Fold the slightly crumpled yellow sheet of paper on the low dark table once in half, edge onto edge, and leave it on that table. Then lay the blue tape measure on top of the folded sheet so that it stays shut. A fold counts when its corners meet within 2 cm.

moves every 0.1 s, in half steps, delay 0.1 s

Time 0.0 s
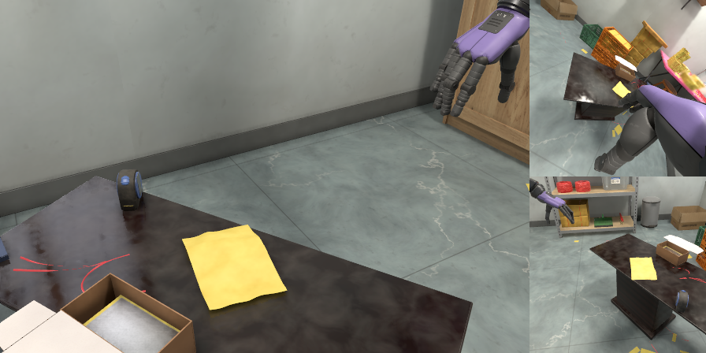C532 R584577423500600500412500453093t515490622i521603619m504605623r487605619l472601598e633501510

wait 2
Ri501500500r500493502l500498501
Ri502500500m501500500r500464501l501481507
Rm502500500r501442485l504457503
Rm502500500r503439464l509440482
Ri501500500r504462462l509452467
Rr503484472
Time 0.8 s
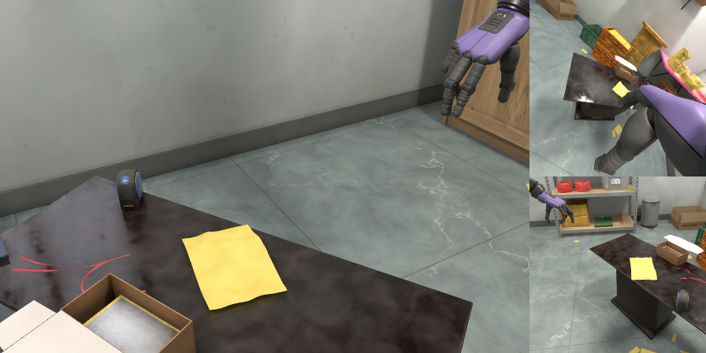C532 R584577423500600500412500453093t515490622i523603619m506605623r489547607l475558602e633501510

Rr501496490l502495487
Rr500499497l502499498
Rr500500498l501499498 B503500500
B512500500
B525500500
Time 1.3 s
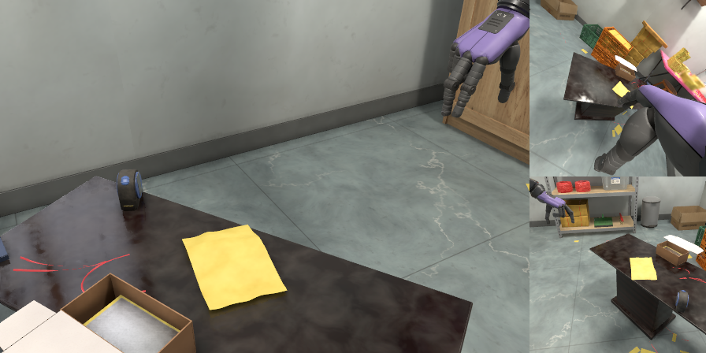C532 R584577423500600500412500453093t515490622i524603619m506605623r491532581l481533574e632501510

Rr500500498l501500498 B538500500
B548500500
B557500500
B563500500
B568500500
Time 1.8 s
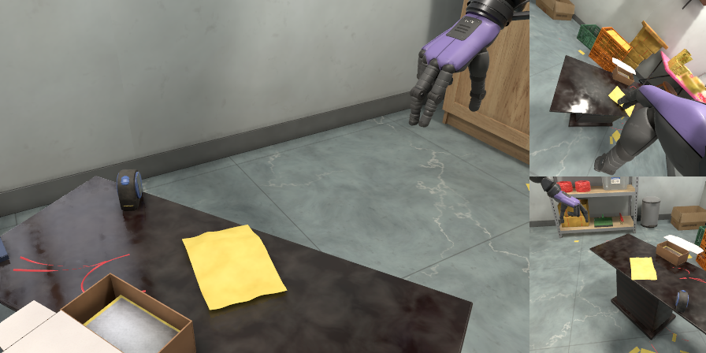C532 R567577414500600499412500453093t515490622i524603619m506605623r491532579l482533571e615501501

B569500500
B569500500
B565500500
B559500500
B551500500
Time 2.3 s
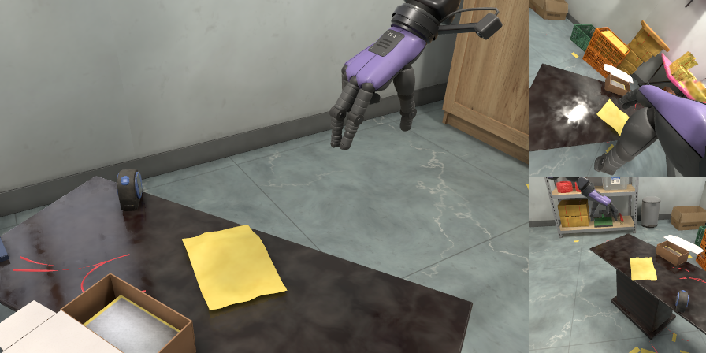C532 R536577397500600499412499453093t515490622i524603619m506605623r491532579l482533570e584501484

B542500500
B530500500
B517500500
hold
hold
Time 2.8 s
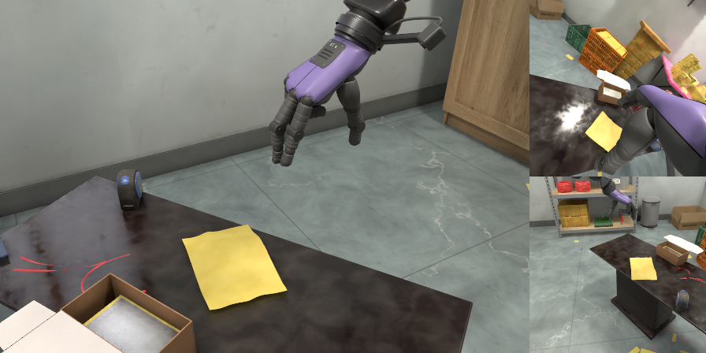C532 R518577387500600500412500453093t515490622i524603619m506605623r491532579l482533570e567501475

hold
hold
hold
hold
hold
R500504500
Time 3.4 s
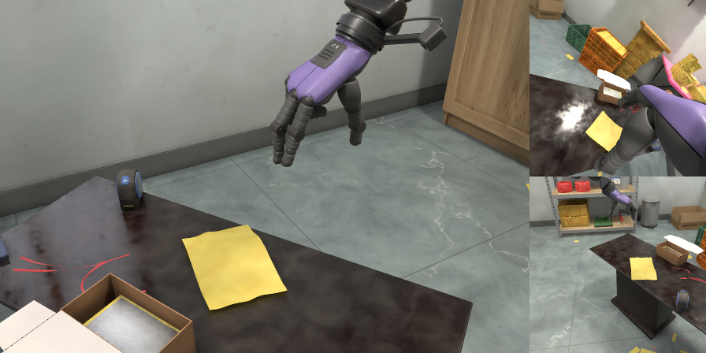C532 R519577388500600500412500453093t515490622i524603619m506605623r491532579l482533570e567501475

R500516500e500516500
R500530500e500532500
R500542500e500544500
R500550500e498544499
R500554500e499544497
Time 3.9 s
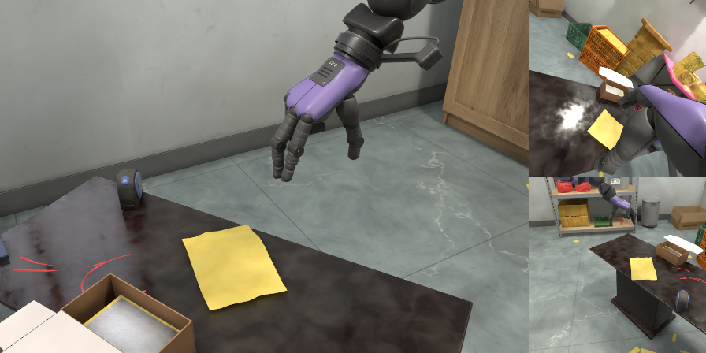C532 R519584388500600500412500453093t515490622i524603619m506605623r491532579l482533570e567507475

R500548500e500544500
R500546500e500544500
R500546500e500544500
R500544500e500544500
R500544500e500544500
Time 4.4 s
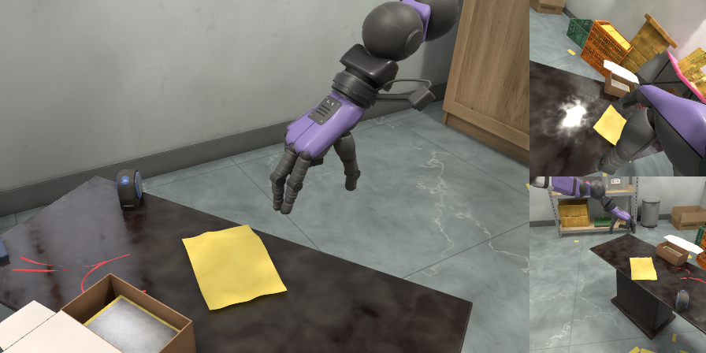C532 R519597388500600500412500453093t515490622i524603619m506605623r491532579l482533570e567518475

R500544500e500544500
R500542500e500544500
R500542500e500544500
R500542500e500544500
R500542500e500544500
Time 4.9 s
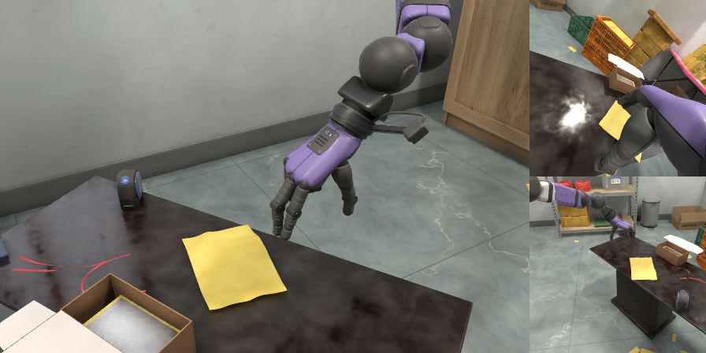C532 R519608388500600500412500453093t515490622i524603619m506605623r491532579l482533570e567529475

R500540500e500544500
R500536500e501544503
R500524500e502538504
R500512500
R500502500
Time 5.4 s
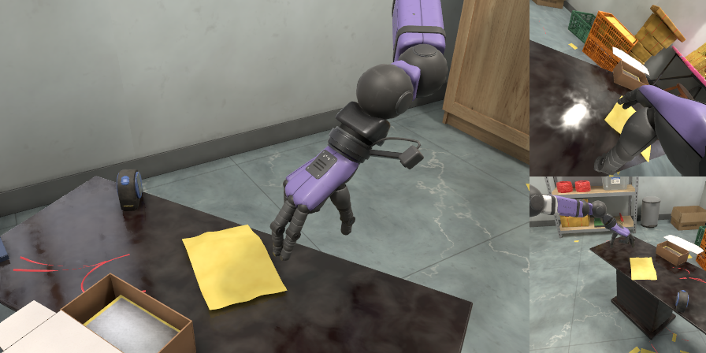C532 R519616388500600500412500453093t515490622i524603619m506605623r491532579l482533570e567540475

hold
hold
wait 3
R500498500e502512501
Re502522504
Re502532504
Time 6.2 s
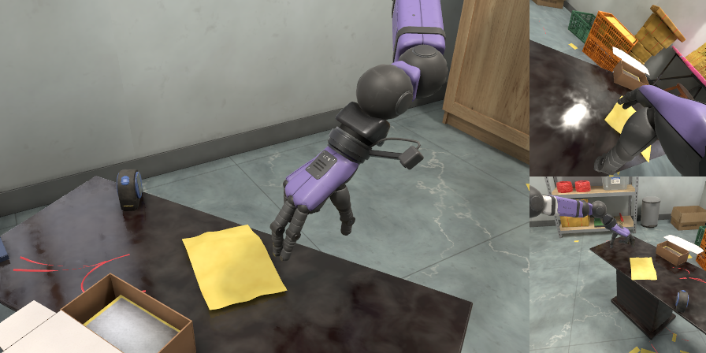C532 R519616388500600500412500453093t515490622i524603619m506605623r491532579l482533570e567543476

Re502534504
Re503538502
Re502540501
Re503542499
R501500498e502542497
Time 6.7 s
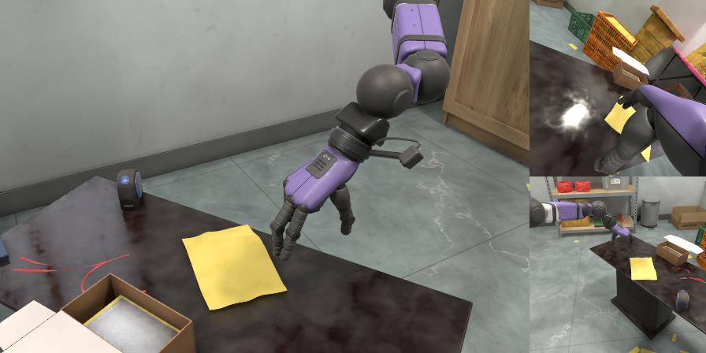C532 R519616388500600499412499453093t515490622i524603619m506605623r491532579l482533570e568550476

Re502542494
Re502538494
Re502532494
R500502500e502526494
Re501520496
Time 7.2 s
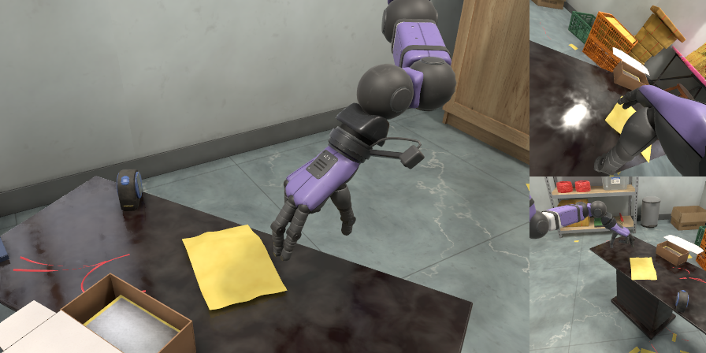C532 R519616388500600499412499453093t515490622i524603619m506605623r491532579l482533570e568560475

hold
hold
hold
R476500503500484500500t500501500m500499500
R455498506500468500500
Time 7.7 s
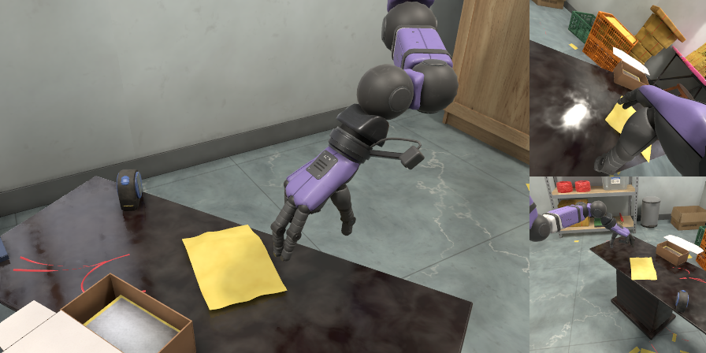C532 R519616388500600500412499453093t515490622i524603619m506605623r491532579l482533570e568563475

R441498513500460500500t500506501i500498501m500497500r500499498l501500499
R443498513500458500500t500502500m500498500r500500499l501500500
R447498510500458500500t500505501m500497501r500499499
R445498511500458500500t500499499m500499500l500500501
R443498510498460499500t500503500i500499500m500498500
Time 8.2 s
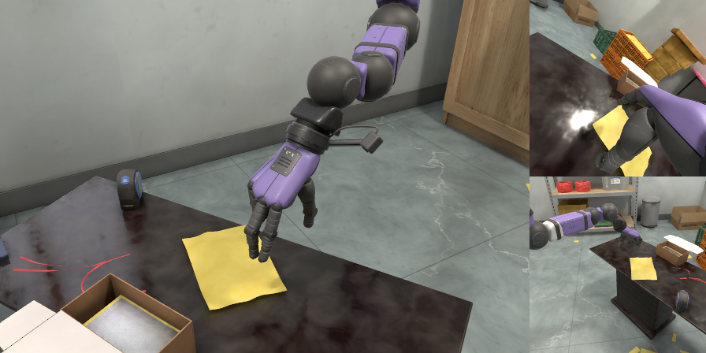C532 R507616390500600500431500427093t515494622i524601620m506602623r491531578l482532570e563565484

R443500510498460499500t500499499m500499499
R445508511498460499500
R443520510500460500500t500499500
R443540510500464500500i500499500
R446554509498468499500
